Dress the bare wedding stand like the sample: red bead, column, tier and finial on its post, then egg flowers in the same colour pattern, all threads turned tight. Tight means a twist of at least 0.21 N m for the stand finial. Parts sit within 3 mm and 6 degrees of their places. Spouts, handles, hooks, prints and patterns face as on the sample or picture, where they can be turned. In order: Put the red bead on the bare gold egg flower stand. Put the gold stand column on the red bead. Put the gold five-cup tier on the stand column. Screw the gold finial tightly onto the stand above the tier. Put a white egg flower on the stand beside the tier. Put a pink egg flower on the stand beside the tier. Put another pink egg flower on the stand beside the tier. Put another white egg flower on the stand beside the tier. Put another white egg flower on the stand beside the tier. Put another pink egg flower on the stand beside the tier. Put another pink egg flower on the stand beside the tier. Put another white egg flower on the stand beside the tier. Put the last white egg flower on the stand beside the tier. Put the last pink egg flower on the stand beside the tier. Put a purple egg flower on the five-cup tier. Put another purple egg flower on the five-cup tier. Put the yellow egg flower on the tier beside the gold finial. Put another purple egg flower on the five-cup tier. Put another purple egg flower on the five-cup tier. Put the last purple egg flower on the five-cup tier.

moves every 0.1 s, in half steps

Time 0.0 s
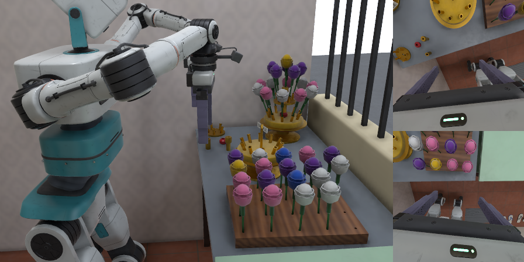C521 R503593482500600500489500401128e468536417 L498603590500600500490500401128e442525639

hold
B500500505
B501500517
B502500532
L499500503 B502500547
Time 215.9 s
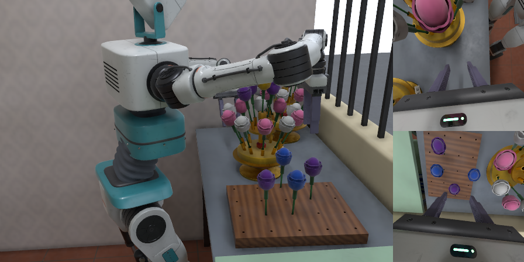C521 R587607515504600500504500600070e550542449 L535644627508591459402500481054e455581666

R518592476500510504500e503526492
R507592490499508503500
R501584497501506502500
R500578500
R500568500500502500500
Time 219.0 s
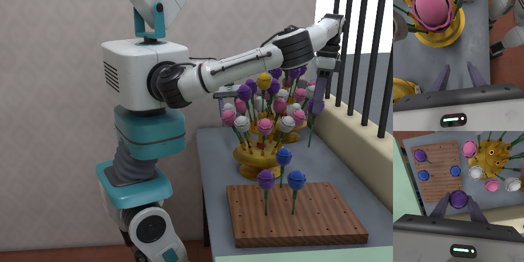C521 R594594535489599501527502596052e557536471 L535644628508591459402500481054e455581666

R500436581500512504500
R489434582503512505500
R480434580503510505500
R469436576501510506500
R459438574501510506500
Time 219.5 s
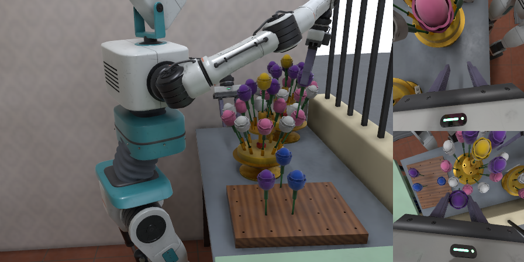C521 R589576557483599503537503593052e556529496 L535644627508591459402500481054e455581666

R452442573501510506500
R448464573502514508500
R449494570500516509500
R467540544500514509500e502512514
R490574516502510508500
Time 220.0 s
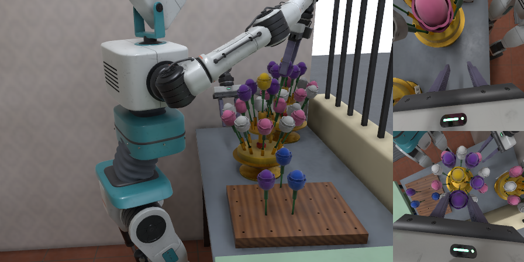C521 R577575573477597505548506588052e551528510 L535644628508591459402500481054e455581666

R498570501503506505500
R497546499
R496522502
hold
hold
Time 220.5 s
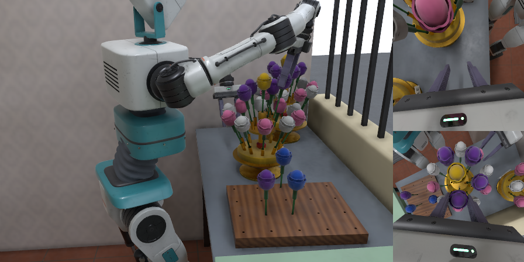C521 R577584573476597507549506587052e555532506 L535644628508591459402500481054e455581666

hold
R500506500
R498516501
R498520501
R498520501
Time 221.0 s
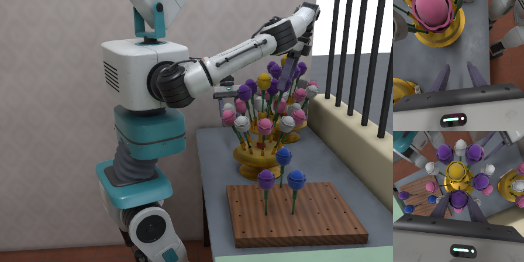C521 R577588573476597507549506587052e555533505 L535644627508591459402500481054e455581666

R495524503
R495528503
R495528503
R496522500
R497512499
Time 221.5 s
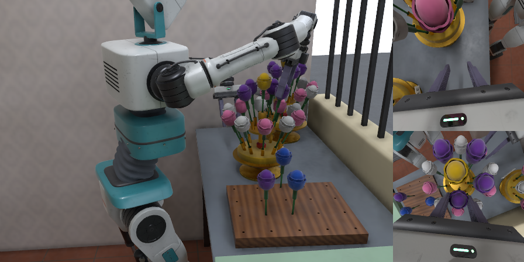C521 R575594574476597507549506587052e557536503 L535644627508591459402500481054e455581666

R498504501
hold
hold
R500500500500500500517
hold
hold
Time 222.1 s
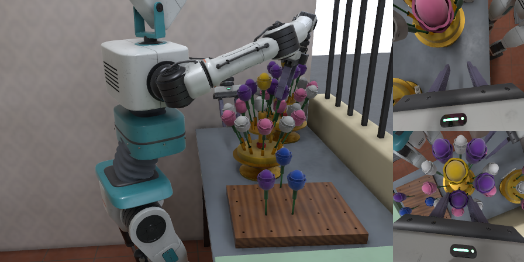C521 R575595574476597507549506587065e557536503 L535644627508591459402500481054e455581666

hold
hold
hold
R504484498
R507464497
R510446498
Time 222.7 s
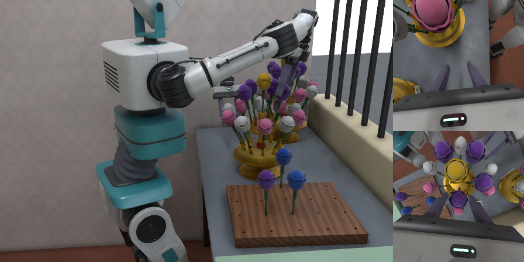C521 R576591574476597507549506587069e556535504 L535644627508591459402500481054e455581666

R508436494500502500500
R500430480500504500500
R491436462499506498500
R480476437500506496500
R472522420501506497500
